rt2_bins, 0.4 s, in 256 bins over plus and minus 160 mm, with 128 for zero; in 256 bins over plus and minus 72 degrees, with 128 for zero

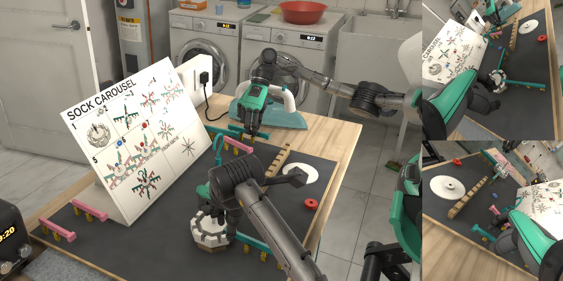R 550 -239 63, 1 0 -100, -1 100 0, 25, tips 15 27 124, 23 67 125, 6 67 125, -10 40 66, -21 40 59. L 408 251 131, 1 0 -100, -61 79 0, 25, tips 15 -27 124, 24 -66 126, 7 -67 125, -10 -40 66, -21 -39 60. Base. Camera 184 739 648, 40 -75 -52, -88 -47 0

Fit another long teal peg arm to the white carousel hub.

0 128 128 123 128 128 128 220 128 133 128 128 124 128 128 122 128 128 128 128 128 128 128 128 128 128 128 128 128 189 128 128 128 128 128 128 128 128 128 128 128 128 128 128 128 128 128 128
